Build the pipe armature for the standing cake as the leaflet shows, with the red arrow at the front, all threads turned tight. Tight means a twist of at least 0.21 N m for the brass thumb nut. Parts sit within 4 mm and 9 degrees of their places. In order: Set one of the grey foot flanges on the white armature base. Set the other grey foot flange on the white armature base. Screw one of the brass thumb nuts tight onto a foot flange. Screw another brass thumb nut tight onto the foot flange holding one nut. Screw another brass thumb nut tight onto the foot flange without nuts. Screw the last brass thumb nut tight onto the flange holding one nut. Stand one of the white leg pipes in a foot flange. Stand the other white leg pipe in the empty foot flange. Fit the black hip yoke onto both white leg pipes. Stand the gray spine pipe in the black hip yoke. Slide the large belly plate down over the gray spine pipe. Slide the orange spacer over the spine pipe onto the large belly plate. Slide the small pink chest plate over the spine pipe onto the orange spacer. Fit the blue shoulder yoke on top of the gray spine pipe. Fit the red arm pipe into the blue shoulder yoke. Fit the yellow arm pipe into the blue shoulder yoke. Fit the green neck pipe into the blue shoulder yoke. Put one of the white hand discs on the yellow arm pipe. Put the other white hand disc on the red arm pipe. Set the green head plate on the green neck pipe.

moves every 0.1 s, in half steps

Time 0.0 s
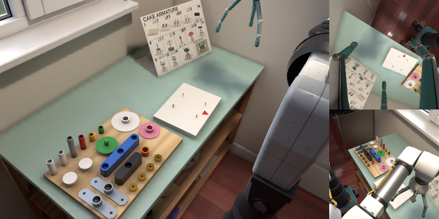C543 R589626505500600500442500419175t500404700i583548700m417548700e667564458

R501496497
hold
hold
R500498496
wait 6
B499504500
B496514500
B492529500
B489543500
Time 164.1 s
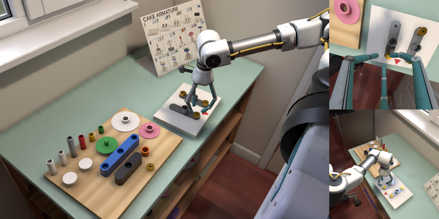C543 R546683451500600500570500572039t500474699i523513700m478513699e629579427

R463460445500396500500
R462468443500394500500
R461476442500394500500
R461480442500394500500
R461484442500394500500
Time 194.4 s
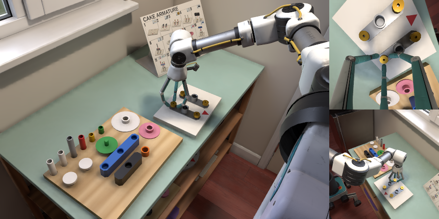C543 R525695470500600500496500400034t500476700i521512699m480512700e602582435

R501500497500350500500t500505500i496498500m505498500e494498501
R501502497500356500500t500505500i496498500m505497500
R501500497500390500500t500505500i496498500m504497500
R501500497500438500500t500501500i499500500m502499500
R501498497500512500500t500507498i492495497m509496497
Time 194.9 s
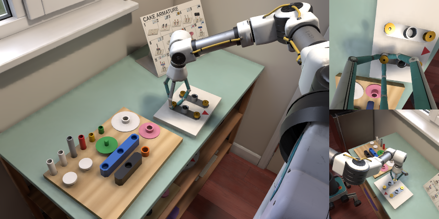C543 R525695470500600500564500423025t500481700i516510700m484509700e601582436

R501498497500576500500t500513495i485490494m517492493
R501498497500622500500t500517494i480488492m522489491e502500499
R503496496502644499500t500513495i483491493m516489493
R503496496502654499500t500510497i486493495m512491495
R503496496502656499500m513491495
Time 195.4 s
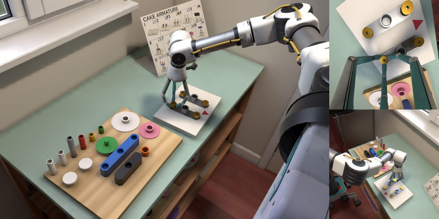C543 R525695470500600500490500400022t500483699i515509699m485509699e601582436

R501496497500658500500e496502500
R501496497500658500500
R501496497500658500500t500511496i486492495m515491494
R500496496500658500500t500510497i487493496m514491495
R502496495500658500500e500504500
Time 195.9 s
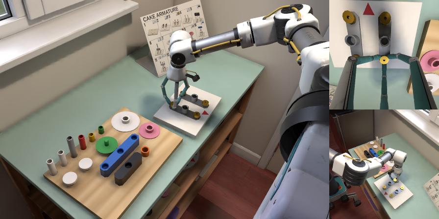C543 R525695470500600500409500458022t500483699i516509699m485509699e601583435

R502496495500658500500i486493495m513491495
R500496496500658500500
R500496496500658500500t500512496i484492494m516490493e494502501
R501496497500658500500t500513496i483490494m518489493
R500496496500658500500t500512497i485491495m516490494
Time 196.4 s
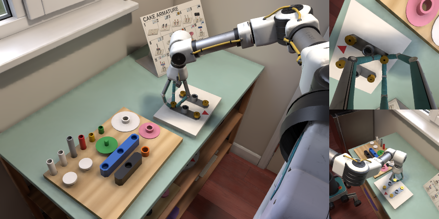C543 R525695470500600500418500557022t500483699i515509699m485509699e602583435

R500496496500658500500t500510497i487493495m514491495
R501496497500658500500e500506500
R501496497500658500500i486493495
R501496497500658500500
R501496497500658500500e498502501
